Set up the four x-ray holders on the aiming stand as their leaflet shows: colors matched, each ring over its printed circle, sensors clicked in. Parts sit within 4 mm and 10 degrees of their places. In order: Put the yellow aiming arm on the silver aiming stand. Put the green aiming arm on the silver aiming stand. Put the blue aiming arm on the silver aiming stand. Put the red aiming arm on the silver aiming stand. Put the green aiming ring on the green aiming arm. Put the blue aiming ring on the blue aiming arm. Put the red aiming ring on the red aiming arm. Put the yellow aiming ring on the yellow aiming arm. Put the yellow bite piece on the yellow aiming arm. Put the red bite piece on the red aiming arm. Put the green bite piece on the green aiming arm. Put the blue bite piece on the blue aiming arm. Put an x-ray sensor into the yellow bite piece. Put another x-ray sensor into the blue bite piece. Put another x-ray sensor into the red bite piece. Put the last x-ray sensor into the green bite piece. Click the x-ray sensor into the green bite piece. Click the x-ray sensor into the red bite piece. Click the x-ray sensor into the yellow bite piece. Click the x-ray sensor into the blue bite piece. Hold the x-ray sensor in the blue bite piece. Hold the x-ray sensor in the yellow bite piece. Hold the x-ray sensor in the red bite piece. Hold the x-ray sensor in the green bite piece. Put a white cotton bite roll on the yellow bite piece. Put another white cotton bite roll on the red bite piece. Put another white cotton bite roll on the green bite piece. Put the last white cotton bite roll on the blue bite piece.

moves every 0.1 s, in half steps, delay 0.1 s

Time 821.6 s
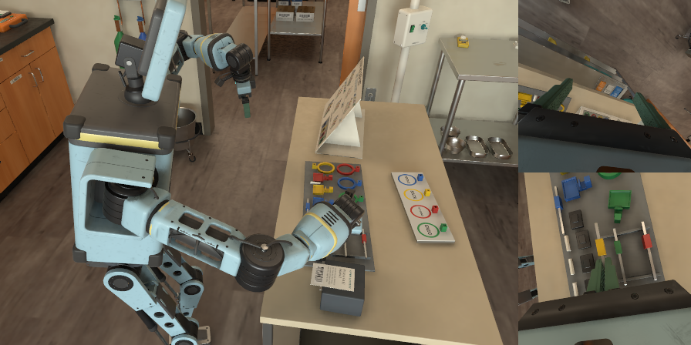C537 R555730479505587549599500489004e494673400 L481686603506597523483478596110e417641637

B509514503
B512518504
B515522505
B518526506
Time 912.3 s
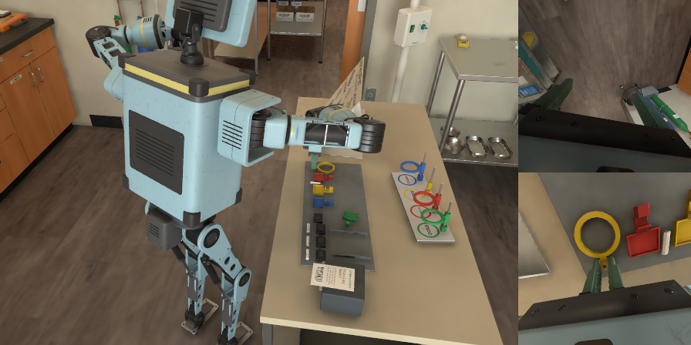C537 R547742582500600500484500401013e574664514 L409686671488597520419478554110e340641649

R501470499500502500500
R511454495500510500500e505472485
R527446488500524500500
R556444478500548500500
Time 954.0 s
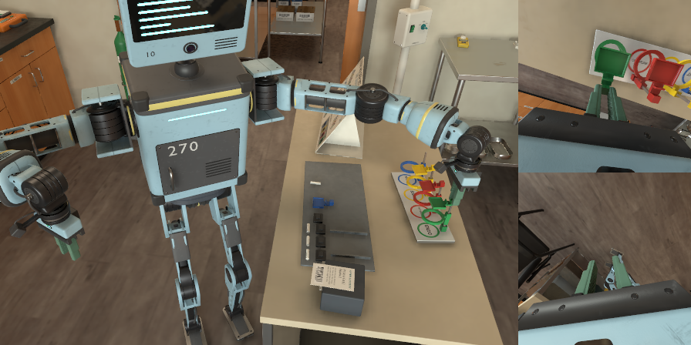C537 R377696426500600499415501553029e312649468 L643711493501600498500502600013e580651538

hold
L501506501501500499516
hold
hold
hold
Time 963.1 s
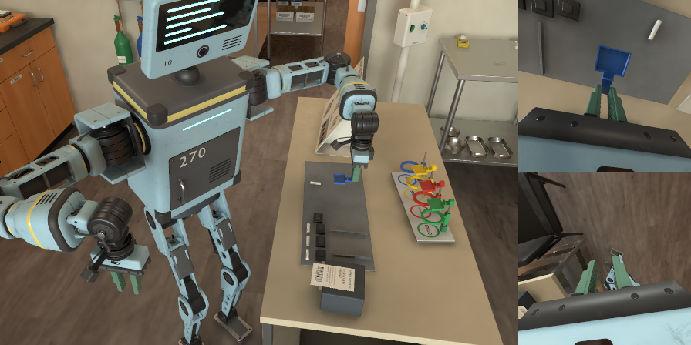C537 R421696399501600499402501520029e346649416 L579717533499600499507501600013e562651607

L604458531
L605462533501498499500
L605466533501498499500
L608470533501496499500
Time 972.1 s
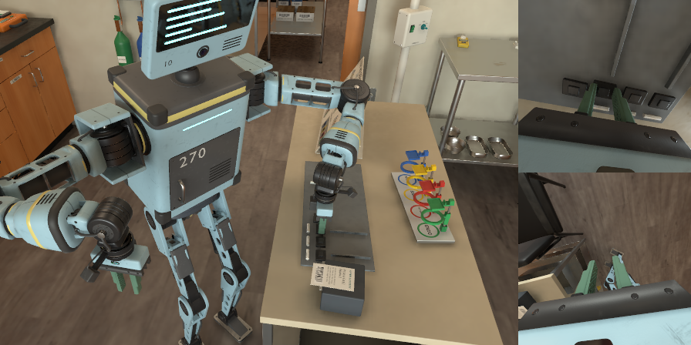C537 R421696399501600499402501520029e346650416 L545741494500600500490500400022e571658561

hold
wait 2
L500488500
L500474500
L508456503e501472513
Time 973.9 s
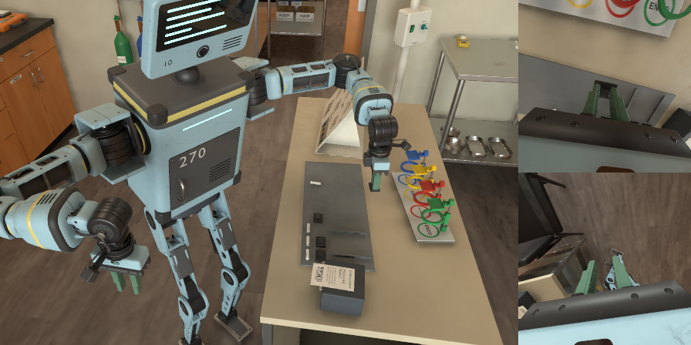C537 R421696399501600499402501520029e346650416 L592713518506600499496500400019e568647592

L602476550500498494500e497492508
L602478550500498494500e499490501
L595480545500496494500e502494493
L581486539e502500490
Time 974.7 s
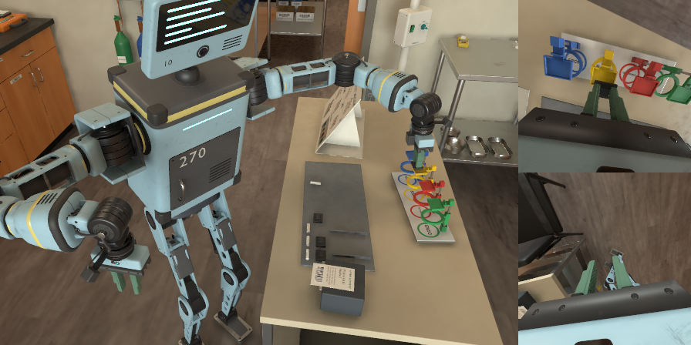C537 R421696399501600499402501520029e346650416 L627706536511599500499500400019e568646591

hold
hold
hold
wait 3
L504506499499500499500
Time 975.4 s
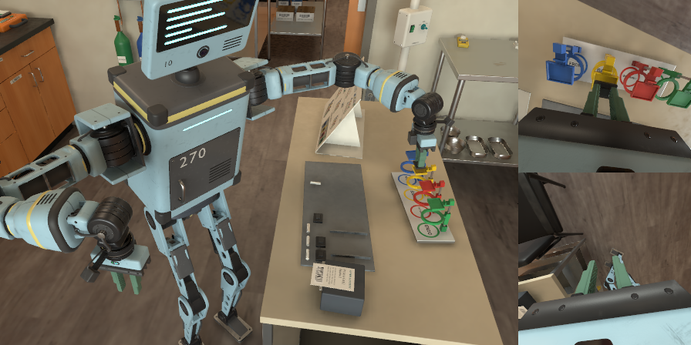C537 R421696399501600499402501520029e346650416 L630706537512599500500500400019e568646591

L507510502497500500500
L507512502497500500500
L506510500
L503512500
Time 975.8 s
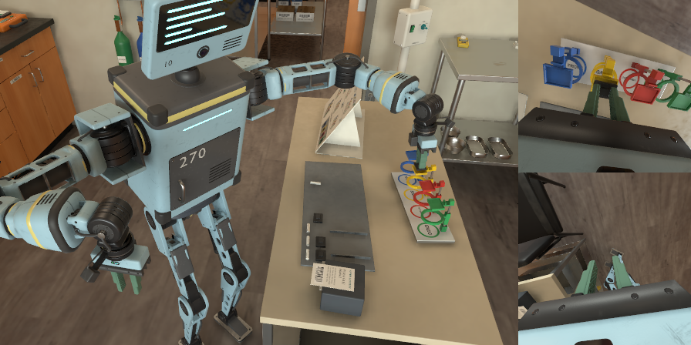C537 R421696399501600499402501520029e346650416 L631708538512599499500499400019e568647591

L501512499
L500512500
L500508500
L501504501
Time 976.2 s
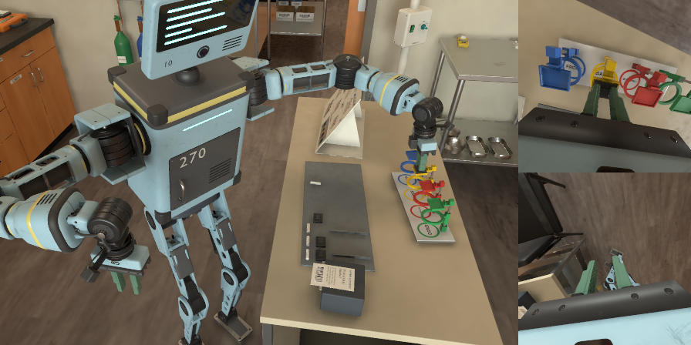C537 R421696399501600499402501520029e346650416 L631711537512599499500499400019e568648590

hold
hold
hold
L500500500500500500516
hold
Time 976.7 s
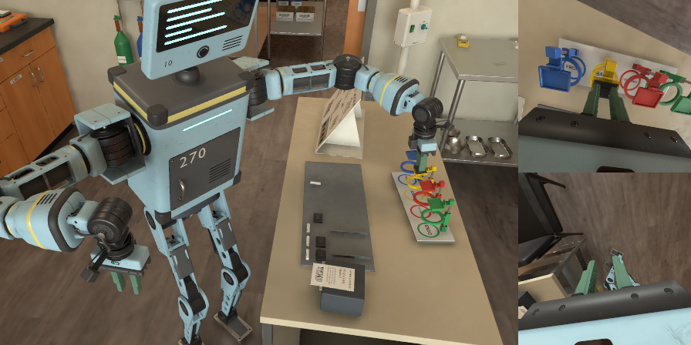C537 R421696399501600499402501520029e346650416 L631711538512599499500499400019e568648590

hold
hold
hold
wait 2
L500490500
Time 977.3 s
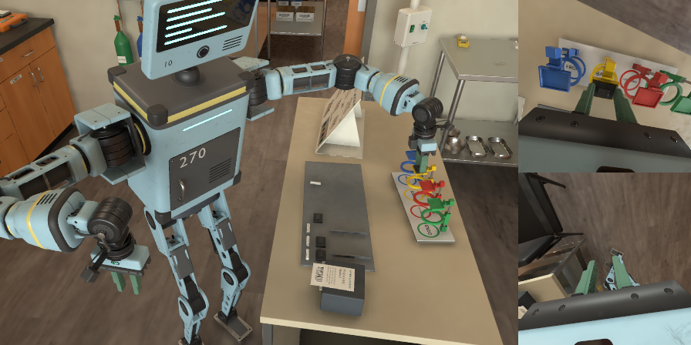C537 R421696399501600499402501520029e346650416 L631711538512599499500499400035e568648590

L500476500
L500462500
L500456500
L500462500
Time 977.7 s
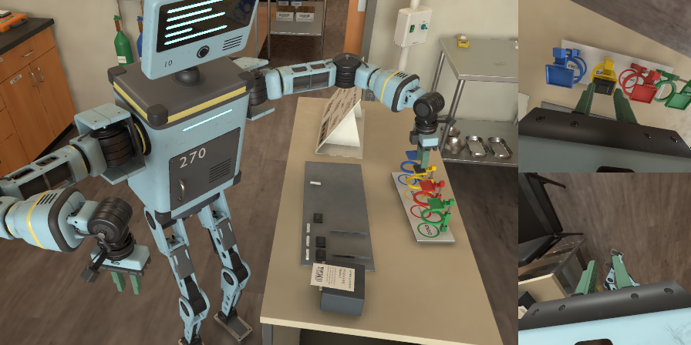C537 R421696399501600499402501520029e346650416 L631706538512599499500499400035e568647591

L500476500
L500490500
hold
hold
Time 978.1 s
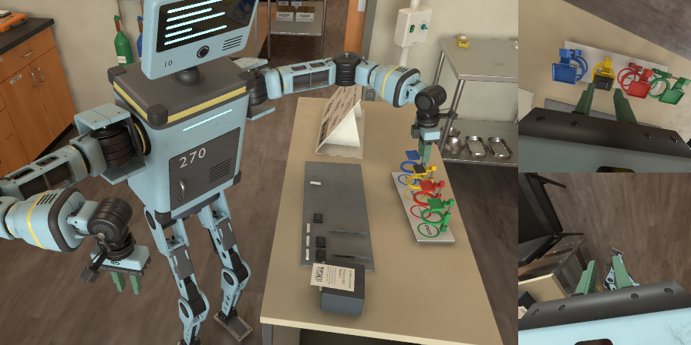C537 R421696399501600499402501520029e346650416 L631701538512599498500498400035e568645591

B502498499
B508491498
L500500497 B515483496
B518479495
B516481496
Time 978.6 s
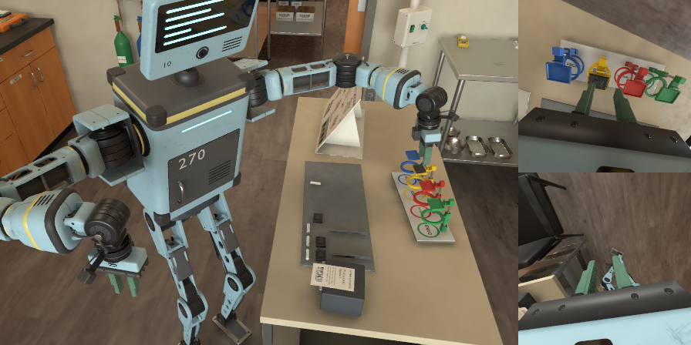C537 R420696396500600499402501520029e344650412 L631701533512599498499498400035e568645585

B510489498
hold
hold
hold
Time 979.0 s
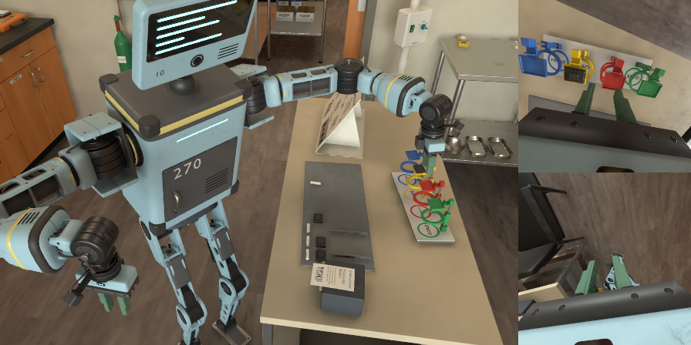C537 R418697386501600500402501521029e343650406 L630700521512599499498499400035e568645577

hold
hold
hold
hold
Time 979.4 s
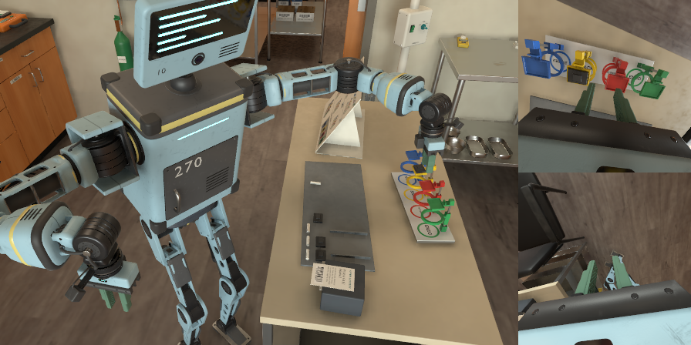C537 R418696388501600499402501521029e343650406 L630701523512599498498499400035e568645577

hold
hold
L497500497
L486500497
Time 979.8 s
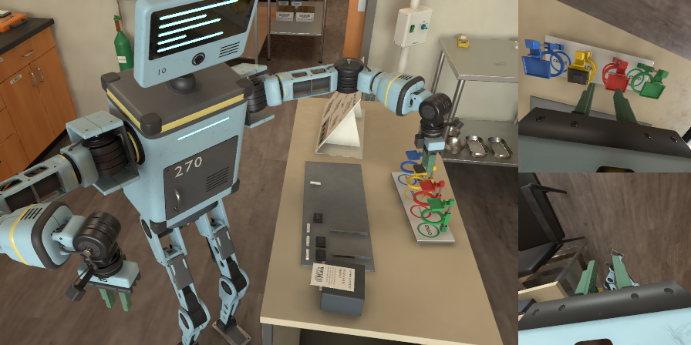C537 R418696388501600499402501521029e343650406 L630701523512599498498499400035e568645577

L468502495
L437512491500502503500
L411524485500504506500
L392534481500504506500
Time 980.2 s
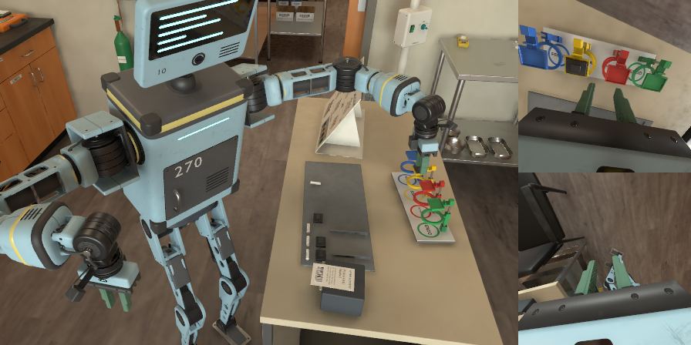C537 R418696388501600499402501521029e343650406 L623702522511599498498499400035e567646582

L385536480501504504500
L383538478503506506500
L383542478501506507503e495504513
L385542480501504507500
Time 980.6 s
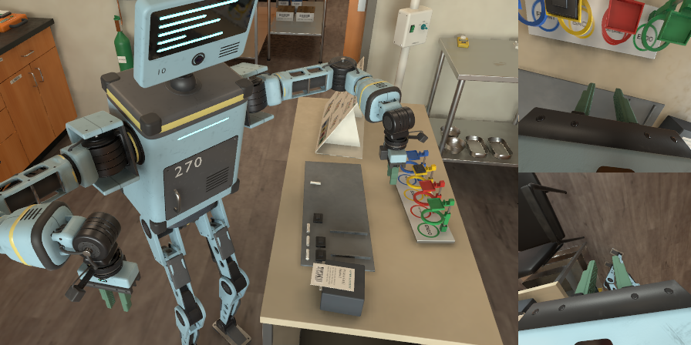C537 R418696388501600499402501521029e343650406 L602708518509600499495499400035e564649589

L385542480500504506500
L382544480500504506500
L385544480501504507500
L389544481501504507500
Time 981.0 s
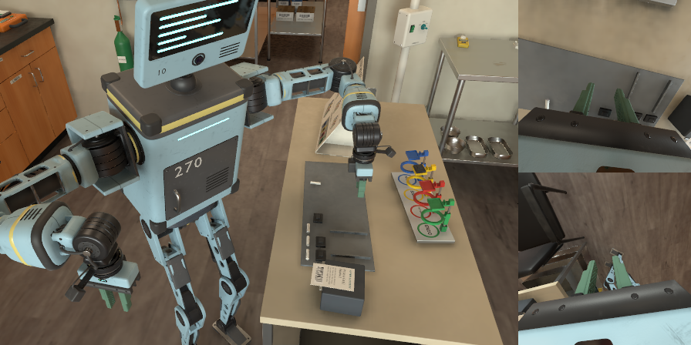C537 R418696388501600499402501521029e343650406 L574719513505600499491500400038e564650589

L394544481500504506500e512508461
L408538485500504506500e512506461
L428532488e511508462
L452526493501502504500
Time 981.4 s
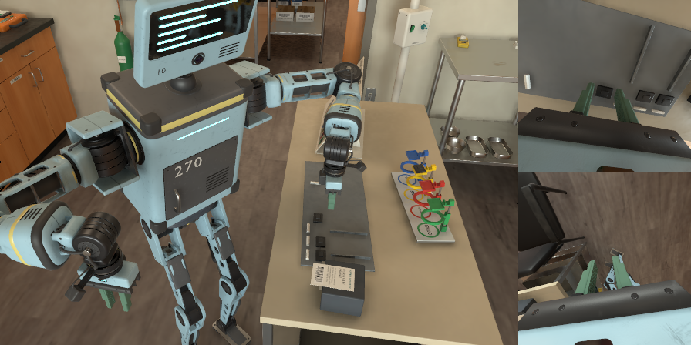C537 R418696388501600499402501521029e343650406 L552728508502600499488500401038e567652581

L475516496
L489508500
L496504498
hold
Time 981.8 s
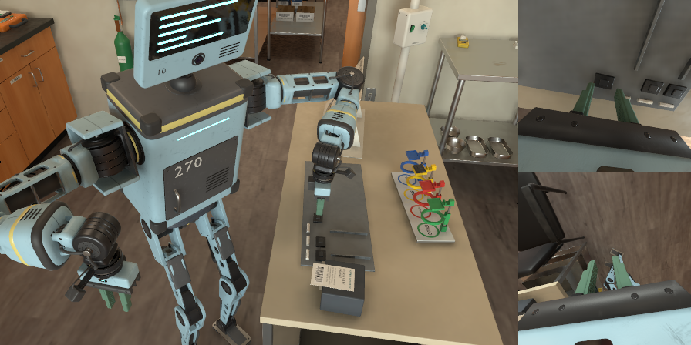C537 R418696388501600499402501521029e343650406 L545732507500600500487500401038e568654577

L500500500
hold
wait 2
L501502501500500500497
L500508503
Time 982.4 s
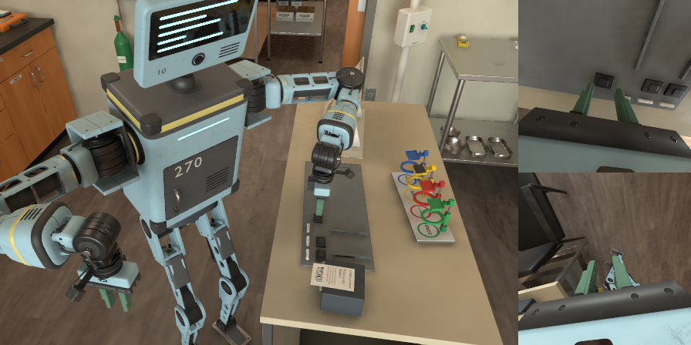C537 R418696388501600499402501521029e343650406 L544732507500600500487500401038e568654577

L500518503
L500528503
L500534500
L500534500
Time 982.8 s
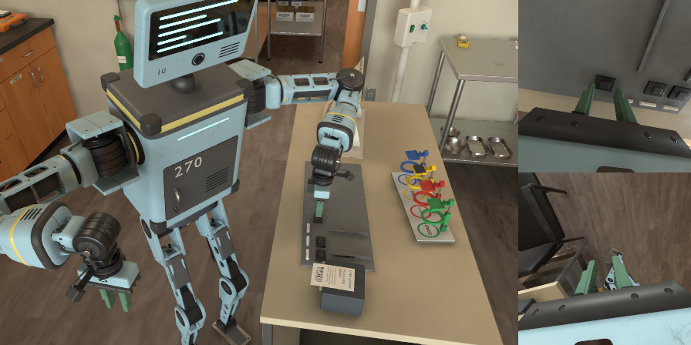C537 R418696388501600499402501521029e343650406 L545735507500600500487500401035e568655576

L500526500
L500516500
hold
hold
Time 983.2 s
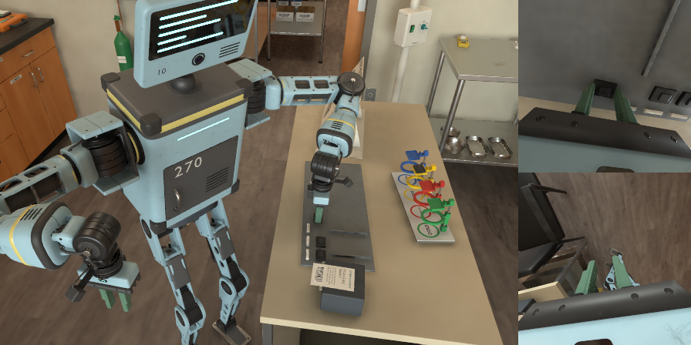C537 R418696388501600499402501521029e343650406 L545741507500600500487500401035e568657575

L500504500500500500465
hold
hold
hold
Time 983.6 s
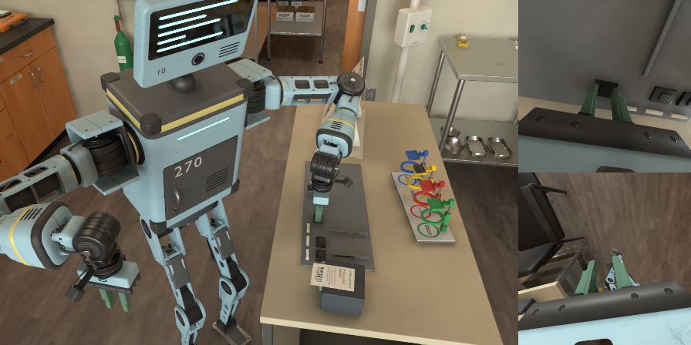C537 R418696388501600499402501521029e343650406 L544741508500600500487500401019e568657575

hold
hold
L500490500
L503474500
L510456505
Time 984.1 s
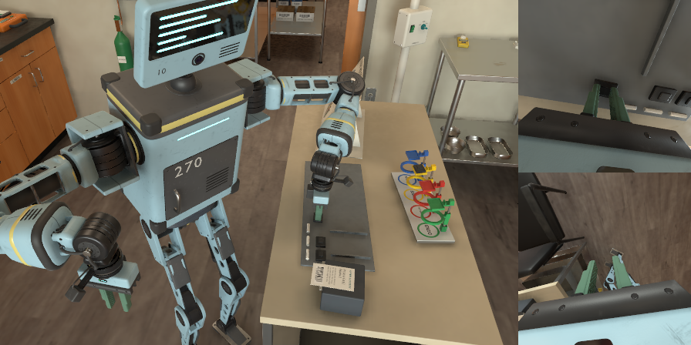C537 R418696388500600499402501521029e343650406 L545740508500600500487500401019e568657575

L521446513
L549444528500498497500
L575448542
L592452551500496497500
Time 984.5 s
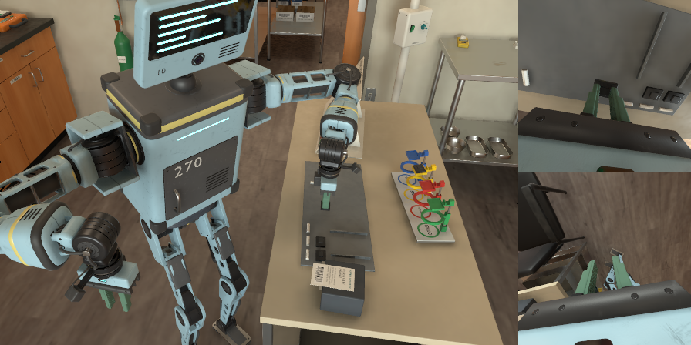C537 R418696388501600499402501521029e343650406 L550730511501600500488500401019e566654583

L596458555500496494500
L597464557500496494500
L600466557500496494500
L603466557500496494500
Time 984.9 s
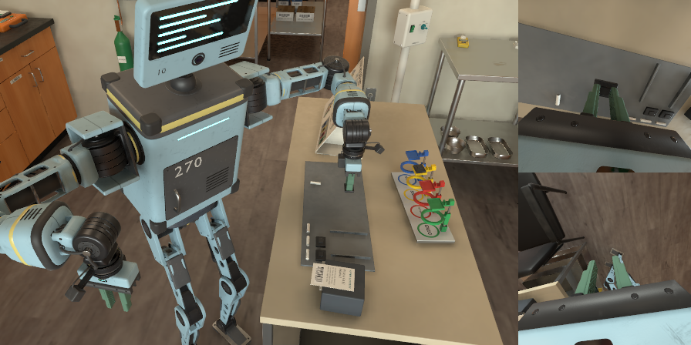C537 R418696388501600499402501521029e343650406 L570720523504600499491500400019e559653599

L602470558500496494500
L602472558500496494500
L602472558500494494500
L602474558
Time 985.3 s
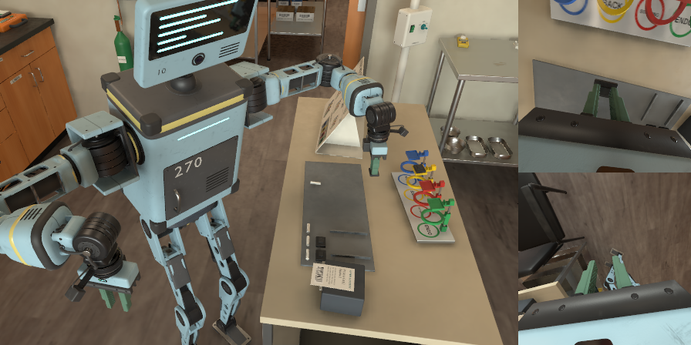C537 R418696388501600499402501521029e343650406 L595712538507600499494500400019e555653605

L602476558500496494500
L603478557500496494500
L600480557500496494500
L585486549502496496500
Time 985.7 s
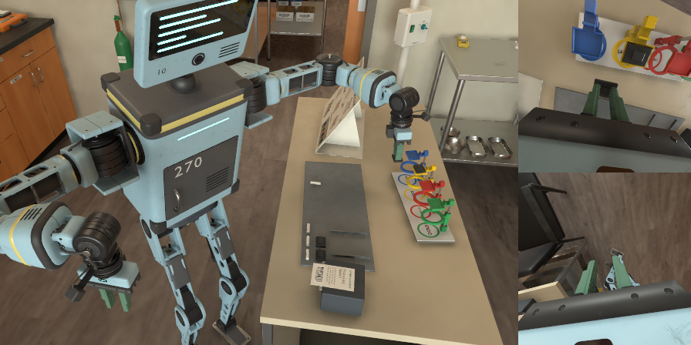C537 R418696388501600499402501521029e343650406 L617707551509600499497499400019e555652605

L567490539502496496500e515492481
L545496524e510490485
L527500511
L514504506
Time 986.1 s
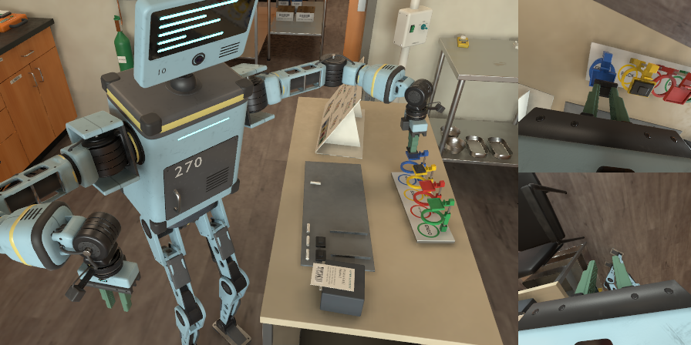C537 R418696388501600499402501521029e343650406 L629705558511599500499500400019e558651601

hold
hold
hold
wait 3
L501506501
